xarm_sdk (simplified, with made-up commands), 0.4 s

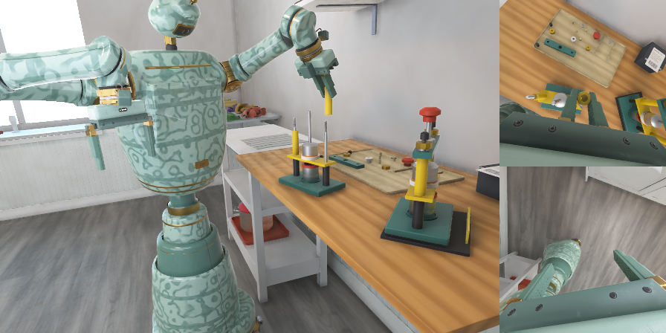R 327 -335 1080, 1 0 -100, 0 -100 0, 110. L 532 188 1171, 13 49 -86, 97 -23 1, 19. Base. Camera 1011 -642 1241, -67 68 -28, 73 68 -7
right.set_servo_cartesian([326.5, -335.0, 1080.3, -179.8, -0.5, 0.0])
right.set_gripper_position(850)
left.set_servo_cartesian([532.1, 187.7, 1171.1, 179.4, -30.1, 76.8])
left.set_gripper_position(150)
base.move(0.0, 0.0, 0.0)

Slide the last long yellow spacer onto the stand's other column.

right.set_servo_cartesian([326.5, -334.7, 1080.4, -179.8, -0.5, 0.0])
left.set_servo_cartesian([534.2, 177.7, 1168.6, 179.3, -30.1, 76.8])
left.set_gripper_position(90)
base.move(0.1, -0.1, 0.0)
